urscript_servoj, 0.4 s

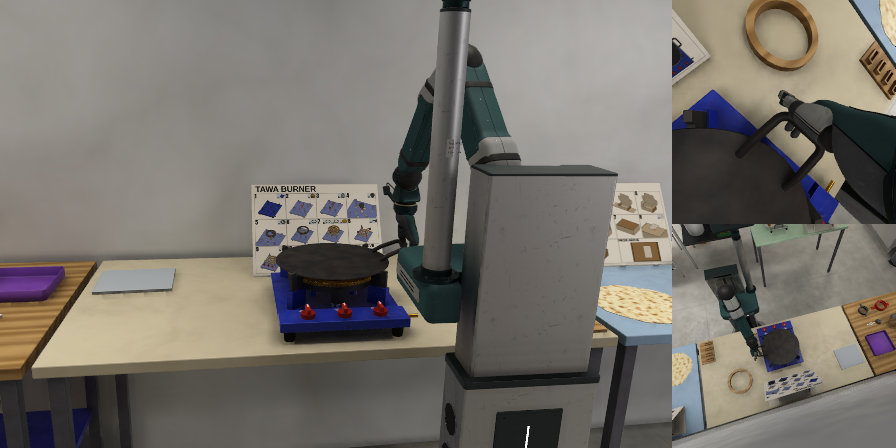R joints -15 27 123 29 102, 455 136 951, -4 60 -80, 5 -80 -60, 0, tips 64 96 79, 23 79 105, 5 83 111. Torso joints 708. Base. Camera -1070 516 1464, 96 -14 -26, -14 -99 3
servoj([-0.2607, 0.4755, 2.1523, 0.5148, 1.7737])
rq_move(255)
set_thumb([0.064, 0.096, 0.079])
set_index([0.023, 0.079, 0.105])
set_middle([0.005, 0.083, 0.111])
set_torso([0.708])
set_base([0.000, 0.000, 0.0000])

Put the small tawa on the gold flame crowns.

servoj([-0.2256, 0.4636, 2.1596, 0.5193, 1.7377])
set_thumb([0.064, 0.096, 0.080])
set_index([0.023, 0.080, 0.104])
set_middle([0.005, 0.084, 0.111])
set_base([0.000, 0.000, 0.0004])
